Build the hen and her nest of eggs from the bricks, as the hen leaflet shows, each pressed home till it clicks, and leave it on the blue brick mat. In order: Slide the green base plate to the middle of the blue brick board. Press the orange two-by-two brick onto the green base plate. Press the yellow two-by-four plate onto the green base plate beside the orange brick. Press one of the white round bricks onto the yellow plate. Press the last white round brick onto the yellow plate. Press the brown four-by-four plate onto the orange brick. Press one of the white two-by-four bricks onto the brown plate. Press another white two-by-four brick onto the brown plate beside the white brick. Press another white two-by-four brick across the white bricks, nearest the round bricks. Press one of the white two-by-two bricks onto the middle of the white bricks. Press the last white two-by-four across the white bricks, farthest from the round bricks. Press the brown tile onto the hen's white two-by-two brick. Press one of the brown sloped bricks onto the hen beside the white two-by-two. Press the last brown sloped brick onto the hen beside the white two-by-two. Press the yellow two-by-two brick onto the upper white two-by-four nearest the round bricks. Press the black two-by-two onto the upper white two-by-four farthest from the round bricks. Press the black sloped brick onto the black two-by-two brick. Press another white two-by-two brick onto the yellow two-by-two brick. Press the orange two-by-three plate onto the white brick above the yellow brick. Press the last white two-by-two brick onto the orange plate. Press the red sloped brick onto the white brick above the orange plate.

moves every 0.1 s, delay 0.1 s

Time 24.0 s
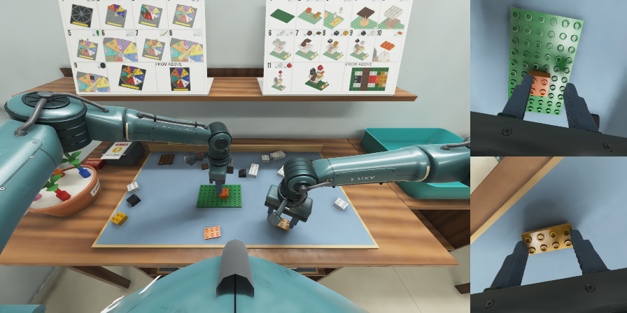C542 R533620308500600500412500547056e604543296 L485614338495600501509500600040e424533309 E500542

R464495514500518501500e466503519 L473499527502515507500
R464495514500517501500 L473499528502515507500
R464494514500517500500 L474499527502515507500
R464494514501517500500 L473499527503515507500
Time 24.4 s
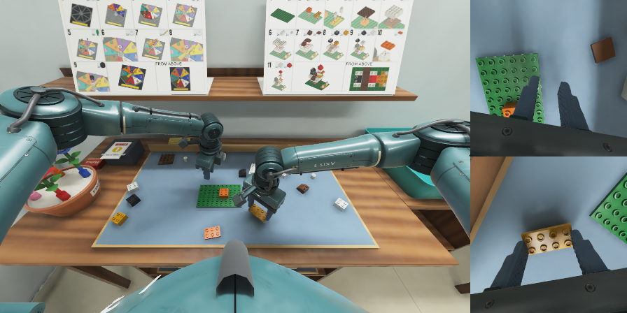C542 R517617314500600500427500569056e589544305 L474613350486599505531500595026e423532308 E500542

R464494514501517500500 L473500527503515507500
R464494515501517501500 L474499527504515506500
R464495515500517501500 L474499527504516506500
R465495514500517500500 L473499527504516506500
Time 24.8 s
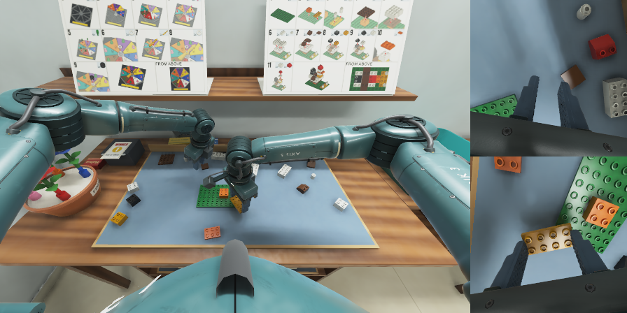C542 R501614321500600500448500585056e574545310 L462613362478597514553500585026e421533308 E500542

R465494514501517500500 L474499527505515506500e495497498
R464494514501517501500 L474499527505515505500
R464495514501517501500 L474499527505515505500
R465496515500517500500 L475502525505514504500
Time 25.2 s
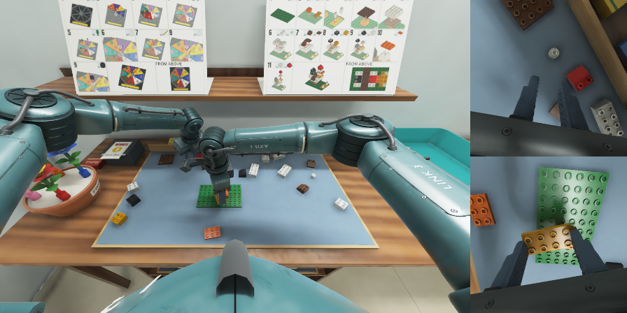C542 R485612327500600500472500596056e558545312 L450612374475593525571500570026e419533307 E500542

R467505514500516500500 L484509516504510503500
R471515511501513500500 L492514508
R483520507501508500500 L498510503501501500500
R495520503
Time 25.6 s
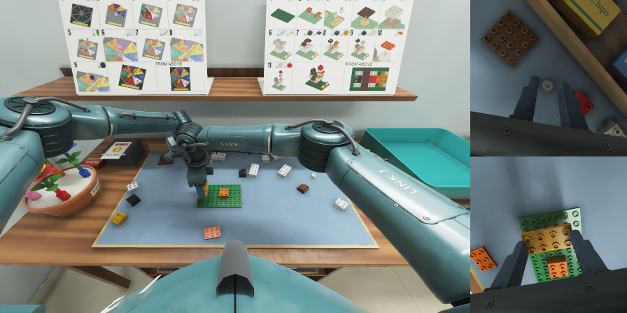C542 R472613332501600499494501600056e541548309 L443615381475591534581500559026e417536307 E500542

R500513501 L501500499500500500500
R500506500 L501500500
hold
hold
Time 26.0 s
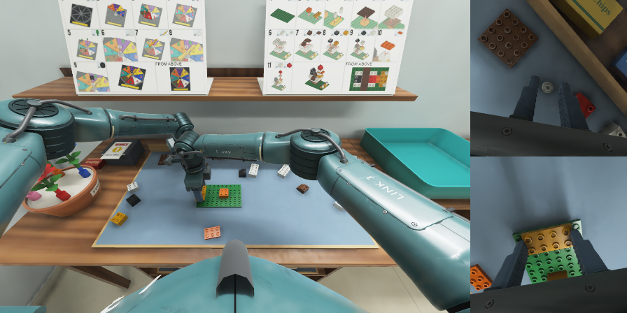C542 R469620333501600500499500600056e538551308 L443617381475591534581500559026e416536307 E500542

hold
hold
hold
R501500500
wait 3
R501500499500501501500
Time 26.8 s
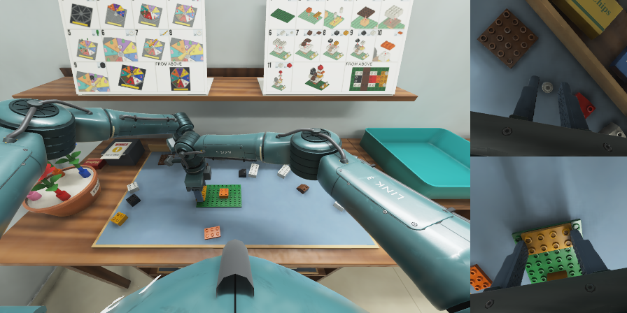C542 R469620333500600500498500600056e539551309 L443617381475591534581500559026e416536307 E500542

R502501499499501501500
R502503499
R501505500
R500508500
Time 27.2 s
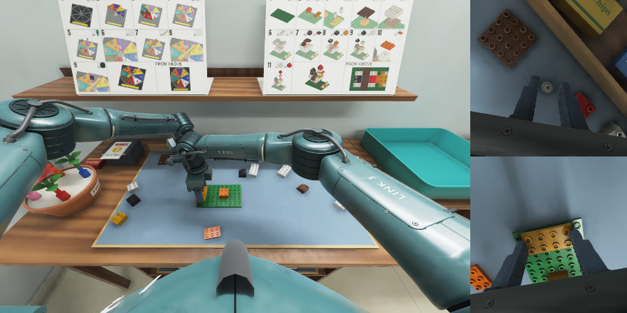C542 R470621333500600499499501600056e540551309 L443617381475591534581500559026e416536307 E500542

R500511500
R500515500
R500518500
R500517500
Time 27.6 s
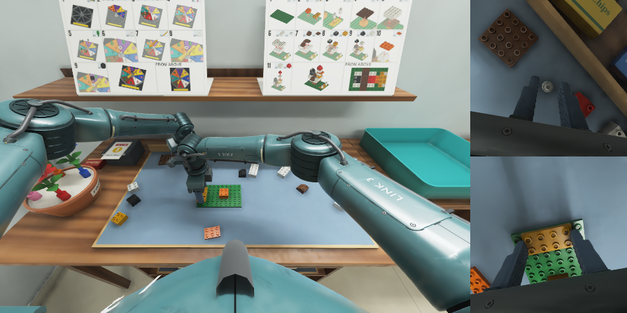C542 R470622333499600499499501600056e539553309 L443617382475591534581500559026e416537307 E500542

hold
hold
R500509500 L500507501
R500501500 L500513502
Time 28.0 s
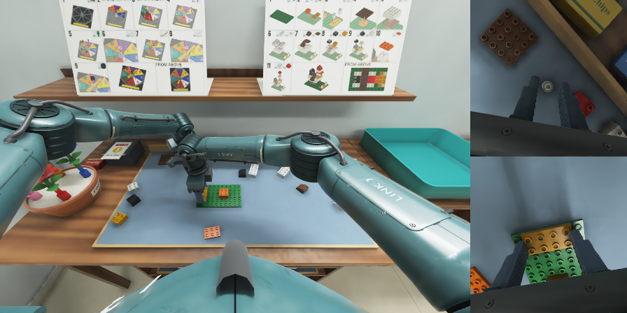C542 R470622334499600499499501600056e539553309 L443617382475591534581500559026e416537307 E500542

R500500500 L500515501
L500512500
L500507500
hold
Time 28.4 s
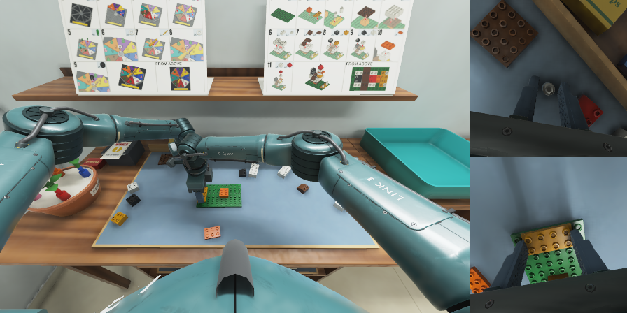C542 R470622333499600499499501600056e539552309 L443622381475591534581500559026e418540307 E500542

hold
R500500499500500500510 L500500500500500500474
R500500499500500500507
R500500500
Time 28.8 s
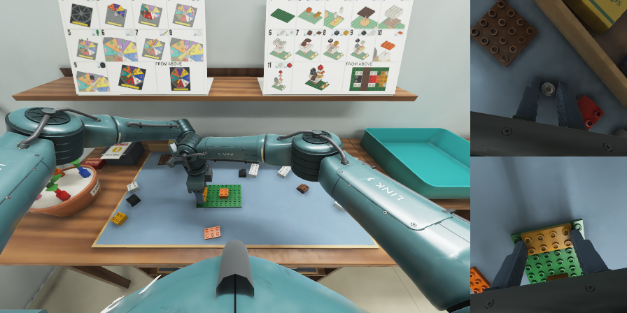C542 R470622333499600499499501600062e540552309 L443623381475591534581500559018e418540307 E500542

hold
R501498500
R503491501
R509485502500501501462
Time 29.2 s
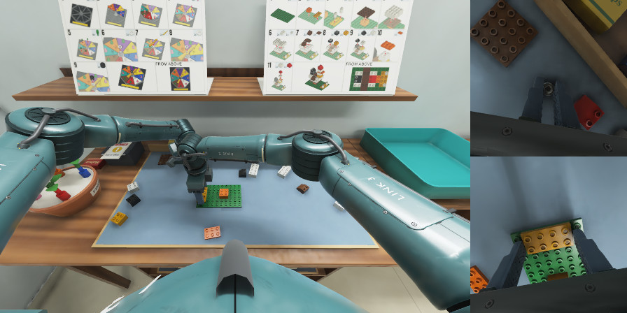C542 R470622333500600499499501600063e540552309 L443623381475591534581500559014e418540307 E500542

R524486505500503503500
R539491509500505505500 L501499499
R546495510500505505500 L503494495500502500500
R548497510500505505500 L505488489500504500500
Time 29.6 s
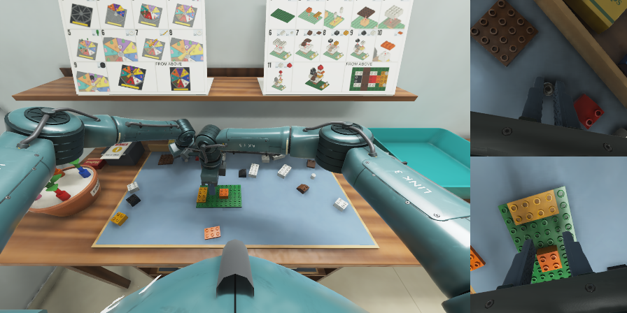C542 R483616336494600500504500600032e553549311 L443622381475591534581500559014e418540307 E500542

R548498510500505505500 L511489476500507500500e486483494
R548499510500506506500 L517493463500510500500e484479492
R548499510501506506500 L520495456500512501500e483484491
R548499510501505505500 L521495455499512500500e486488492
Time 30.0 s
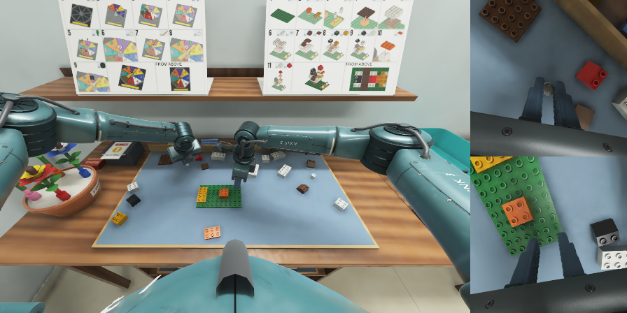C542 R504615340486599501513500599025e576549309 L449618369480590538588500548014e412533305 E500542

R548498510501505505500 L520495456499512500500e489489493
R549498510501505505500 L520496455499512500500e492489494
R548499510501505505500 L521496455499512500500e493492495
R548499510501505505500 L521495456499513501500e497493497
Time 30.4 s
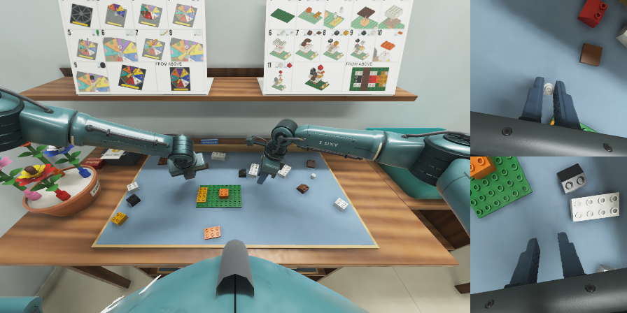C542 R525614345478597505521500598025e596549301 L458616349487591540595500531014e406528301 E500542

R548498510501506505500 L520495456499513501500
R548498510501506505500 L519497458500511500500
R548499510501505505500 L514503470500508500500
R548499511501505504500 L508509484499505500500
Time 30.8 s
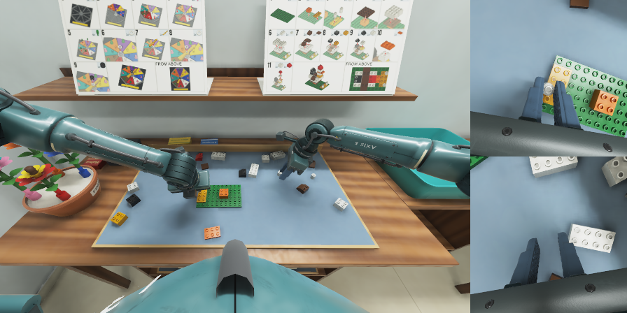C542 R547613350471595509529500596025e610549290 L467614330494590542599501513014e406525300 E500542

R548498511502505504500e518497480 L503509494
R548498510502506505500e517498479 L501505499
R548499510502506505500e514501481
R545502510502505505500e510501486
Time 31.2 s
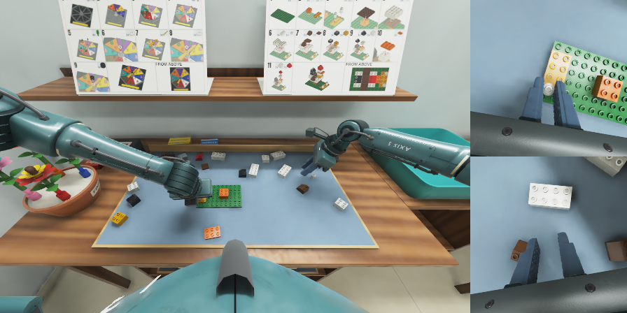C542 R568613354465592514537500593025e619549281 L468617328495591542599501510014e407527301 E500542

R530508507501503503500
R514513502
R504510501500501500500
hold
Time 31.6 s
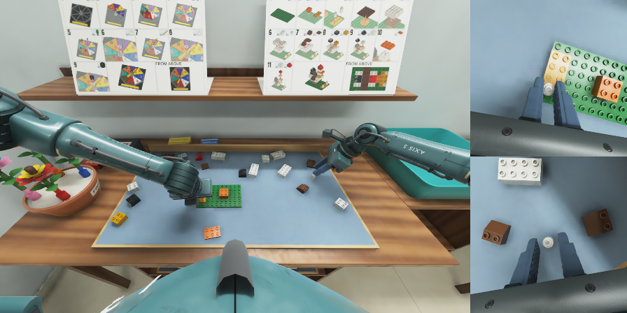C542 R579616357461591517540500591025e621550277 L468617328495591542599501510014e407527301 E500542

hold
hold
hold
R498506498 L500503499501500499500
R497511496 L500505498
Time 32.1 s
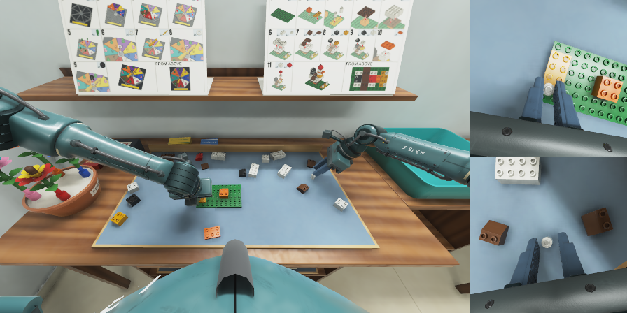C542 R579617357462591517541500591025e621550277 L468617328495591542599501510014e407527301 E500542

R498514497 L500506498
R499514499 L500505500
R500509500 L500508500
L500512501499500500500
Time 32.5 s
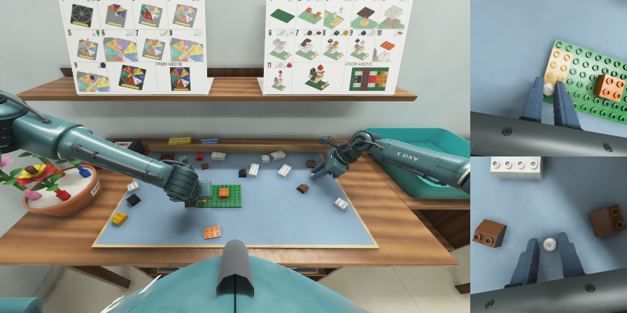C542 R578622356462591517541500591025e621552277 L468618327496590543599500510014e407529302 E500542

hold
L499512501
hold
hold
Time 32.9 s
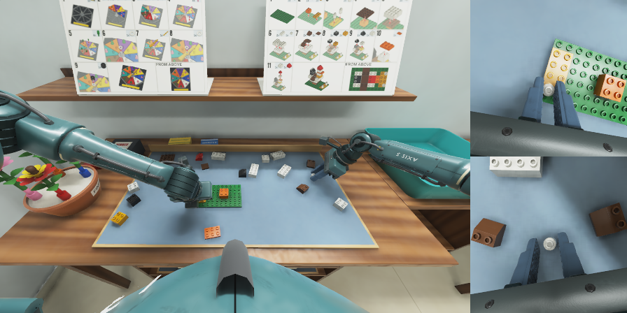C542 R579623356462591517541500591025e621553278 L468619328495590543599500510014e407529302 E500542

hold
hold
R499501502
hold
hold
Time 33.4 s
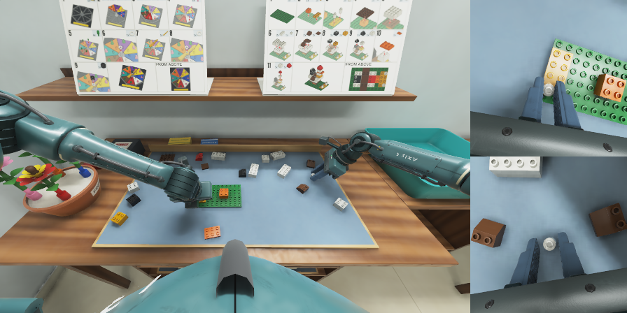C542 R578623356462591517541500591025e621553278 L468619328495590543599500510014e407529302 E500542

hold
L499508502490500498500
L499504502484500496500
R500501501 L500501502489499496500
L500499501
